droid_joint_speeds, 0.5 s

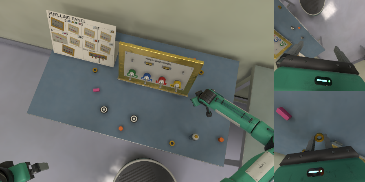R joints 20 77 -47 100 62 -60 25, 476 -554 64, 16 -9 -98, 0 100 -9, 30. L joints 152 46 -117 107 134 -99 55, 440 237 634, 0 0 -100, 0 100 0, 110. Torso joints 808. Base. Camera 371 -102 1324, 24 -11 -97, -42 -91 0

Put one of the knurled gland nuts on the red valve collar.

[-0.22, 0.02, 0.03, 0.51, -1.05, 0.07, 1.24, 1.00, 0.00, 0.00, 0.00, 0.00, 0.00, 0.00, 0.00, 0.00, 0.000, 0.000, 0.000, 0.000]
